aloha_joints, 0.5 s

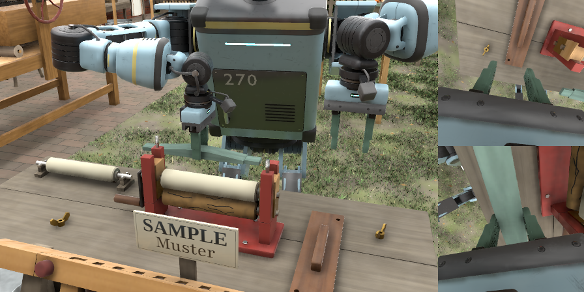R joints 119 36 -100 133 87 -83 14, 339 -118 132, 0 0 -100, 99 -12 0, 39. L joints 140 46 -109 107 -74 84 50, 483 226 236, 0 -1 -100, -13 -99 1, 49. Torso joints 418. Base. Camera 1323 136 581, -90 -19 -39, -20 98 -1
[2.435, 0.798, -1.894, 1.862, -1.291, 1.472, 0.877, 0.44, 2.072, 0.625, -1.738, 2.321, 1.512, -1.444, 0.250, 0.36, 0.418, 0.000, 0.000, 0.000]

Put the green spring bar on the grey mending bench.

[2.432, 0.814, -1.889, 1.877, -1.293, 1.481, 0.880, 0.44, 1.871, 0.591, -1.901, 2.229, 1.213, -1.329, 0.256, 0.27, 0.418, 0.000, 0.000, 0.000]
